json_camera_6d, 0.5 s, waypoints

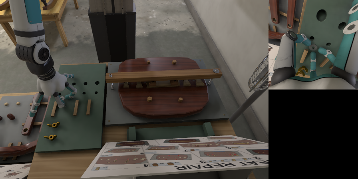R -304 40 701, -1 61 79, 88 38 -29, 32, tips 0 -24 132, 113 -36 129, 14 19 132, -14 20 132, -113 -36 129. Base. Camera 1435, 1 -61 -79
{"arm": {"position": [-0.304, 0.040, 0.701], "rotation": [0.479, -0.692, 0.541, 0.878, 0.383, -0.288], "gripper": 0.032, "thumb": [0.000, -0.024, 0.132], "index": [0.113, -0.036, 0.129], "middle": [0.014, 0.019, 0.132], "ring": [-0.014, 0.020, 0.132], "little": [-0.113, -0.036, 0.129]}, "base": [0.000, 0.000, 0.000]}

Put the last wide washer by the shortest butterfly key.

{"arm": {"position": [-0.304, 0.040, 0.701], "rotation": [0.479, -0.691, 0.540, 0.878, 0.383, -0.288], "gripper": 0.014, "thumb": [0.000, -0.015, 0.132], "index": [0.113, -0.037, 0.128], "middle": [0.009, 0.012, 0.132], "ring": [-0.009, 0.012, 0.133], "little": [-0.113, -0.036, 0.129]}, "base": [0.000, 0.000, 0.000]}
